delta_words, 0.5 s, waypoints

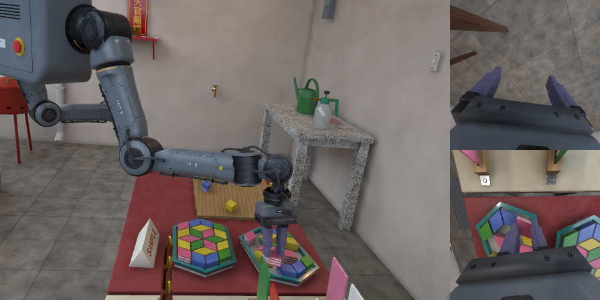R 176 507 829, 6 98 -20, -96 0 -29, 26. L -374 577 1644, 0 100 0, -83 0 56, 94. Base. Camera 1340, 3 30 95, 99 -11 0

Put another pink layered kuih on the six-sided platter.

R down 20 near 1 tipaway 1 close 2 L right 0 B500500500
